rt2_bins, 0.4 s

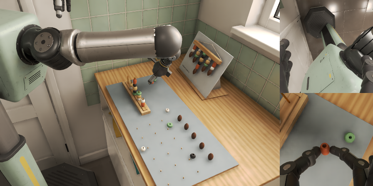R 497 -448 63, 19 42 -89, 96 -25 9, 14, tips 0 -19 145, 23 87 141, 0 13 146, -23 88 140. L 226 -169 481, -22 3 -98, -82 -55 17, 126, tips 0 76 145, 23 -74 147, 0 -74 147, -23 -74 147. Camera -411 -705 728, 73 27 -63, 35 -94 1

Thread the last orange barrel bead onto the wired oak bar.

0 128 128 124 179 110 123 255 128 128 128 128 128 128 128 128 128 128 128 128 128 128 128 128 128 128 0 128 128 128 128 128 128 128 128 128 128 128 128
